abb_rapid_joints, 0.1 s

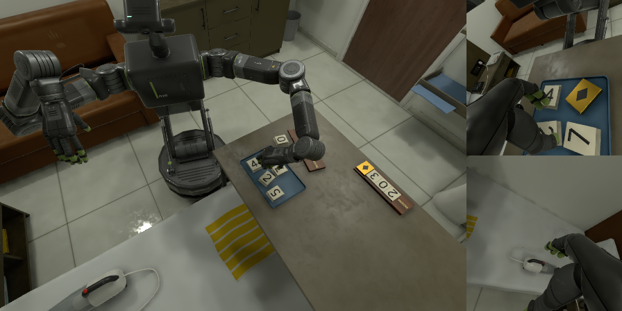R joints 111 54 -46 115 -96 116 -126, 437 -253 308, 0 0 -100, 100 0 0, 96, tips 15 -12 123, 21 106 124, 4 106 125, -13 107 122, -28 104 102. L joints 116 50 -114 65 138 -98 -113, 511 340 66, -1 -1 -100, 59 81 -1, 48, tips 15 -15 125, 24 -78 126, 6 -79 126, -10 -40 66, -21 -39 59. Torso joints 160. Base. Camera 918 94 849, -52 12 -84, 23 97 -1
T_ROB_R: MoveAbsJ [111.2,53.8,-46.3,115.4,-96.0,115.5,-125.8], vmax, fine, tool0;
T_ROB_R: g_MoveTo 96.0;
T_ROB_R: Set_thumb [15.0,-12.0,123.1];
T_ROB_R: Set_index [21.1,105.6,124.2];
T_ROB_R: Set_middle [4.0,106.3,125.3];
T_ROB_R: Set_ring [-12.5,106.7,121.6];
T_ROB_R: Set_little [-28.1,104.3,102.2];
T_ROB_L: MoveAbsJ [116.0,50.1,-113.8,65.5,138.0,-97.9,-113.4], vmax, fine, tool0;
T_ROB_L: g_MoveTo 48.4;
T_ROB_L: Set_thumb [15.0,-15.1,124.9];
T_ROB_L: Set_index [23.7,-78.3,125.8];
T_ROB_L: Set_middle [6.4,-78.7,125.6];
T_ROB_L: Set_ring [-10.0,-40.2,66.2];
T_ROB_L: Set_little [-21.4,-39.3,59.4];
Set_torso [159.6];
Set_base [0.0,0.0,0.0];

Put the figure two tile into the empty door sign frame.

T_ROB_R: MoveAbsJ [111.1,53.9,-46.2,115.5,-95.9,115.4,-125.8], vmax, fine, tool0;
T_ROB_R: Set_thumb [14.9,-12.0,123.1];
T_ROB_L: MoveAbsJ [112.7,40.2,-113.2,55.2,134.7,-106.8,-129.0], vmax, fine, tool0;
T_ROB_L: g_MoveTo 48.7;
T_ROB_L: Set_thumb [15.1,-15.3,124.9];
T_ROB_L: Set_index [23.7,-78.1,125.8];
T_ROB_L: Set_middle [6.3,-79.1,125.5];
T_ROB_L: Set_little [-20.8,-39.4,58.9];
Set_base [0.0,-0.1,0.0];
